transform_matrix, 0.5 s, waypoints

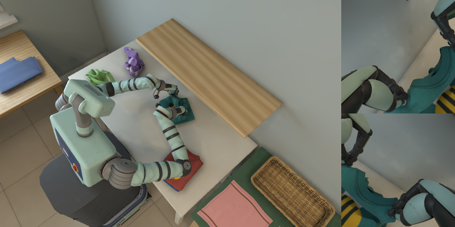R 580 -95 86, 27 5 -96, 93 -27 25, 0, tips 10 36 103, 17 33 102, 3 43 106. L 634 27 86, 17 -21 -96, -89 39 -24, 0, tips 11 -35 104, 18 -40 105, 3 -42 105. Base. Camera 66 -590 1276, 34 39 -86, 76 -65 0
right matrix: 0.244 0.932 0.267 0.580 0.963 -0.266 0.050 -0.095 0.118 0.245 -0.962 0.086; gripper: 0.000; thumb: 0.010 0.036 0.103; index: 0.017 0.033 0.102; middle: 0.003 0.043 0.106
left matrix: -0.429 -0.887 0.168 0.634 -0.895 0.393 -0.210 0.027 0.120 -0.241 -0.963 0.086; gripper: 0.000; thumb: 0.011 -0.035 0.104; index: 0.018 -0.040 0.105; middle: 0.003 -0.042 0.105
base: 0.000 0.000 0.000

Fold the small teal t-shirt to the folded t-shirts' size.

right matrix: 0.242 0.930 0.278 0.578 0.963 -0.266 0.052 -0.094 0.122 0.255 -0.959 0.141; thumb: 0.018 0.069 0.082; index: 0.014 0.015 0.090; middle: 0.005 0.027 0.097
left matrix: -0.430 -0.885 0.179 0.633 -0.895 0.393 -0.209 0.027 0.114 -0.250 -0.961 0.142; thumb: 0.018 -0.069 0.083; index: 0.015 -0.017 0.091; middle: 0.004 -0.029 0.097
